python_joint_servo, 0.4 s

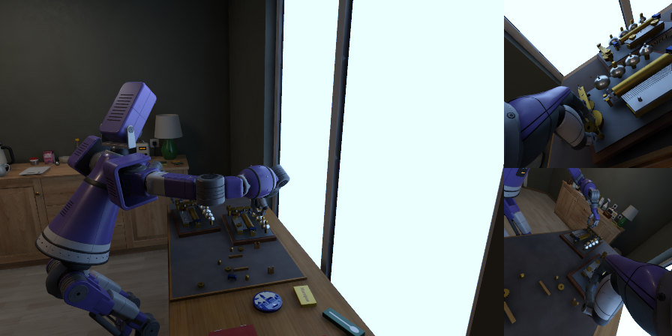R joints 123 74 -97 70 129 -85 -86, 472 -428 205, 0 0 -100, 18 98 0, 0, tips 17 40 106, 20 51 107, 6 43 68, -10 41 61. L joints 71 67 -58 126 47 -58 38, 465 202 98, 1 0 -100, -93 38 -1, 17, tips 15 -28 124, 24 -60 126, 5 -61 125, -10 -43 55. Torso joints 415. Base. Camera -410 -1273 748, 68 68 -27, 71 -70 0
right.servo_j([2.140, 1.289, -1.690, 1.223, 2.250, -1.488, -1.494])
right.gripper.move(0.000)
right.move_thumb(0.017, 0.040, 0.106)
right.move_index(0.020, 0.051, 0.107)
right.move_middle(0.006, 0.043, 0.068)
right.move_ring(-0.010, 0.041, 0.061)
left.servo_j([1.235, 1.176, -1.021, 2.193, 0.821, -1.015, 0.661])
left.gripper.move(0.017)
left.move_thumb(0.015, -0.028, 0.124)
left.move_index(0.024, -0.060, 0.126)
left.move_middle(0.005, -0.061, 0.125)
left.move_ring(-0.010, -0.043, 0.055)
torso.move(0.415)
base.move(0.000, 0.000, 0.000)

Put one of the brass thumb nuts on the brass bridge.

right.servo_j([2.142, 1.289, -1.689, 1.222, 2.249, -1.489, -1.493])
right.move_thumb(0.018, 0.041, 0.105)
right.move_index(0.020, 0.050, 0.106)
right.move_middle(0.006, 0.043, 0.069)
left.servo_j([1.379, 1.163, -1.096, 1.925, 1.576, -0.919, -0.509])
left.gripper.move(0.002)
left.move_thumb(0.017, -0.043, 0.120)
left.move_index(0.023, -0.051, 0.123)
left.move_middle(0.006, -0.055, 0.123)
left.move_ring(-0.010, -0.042, 0.056)
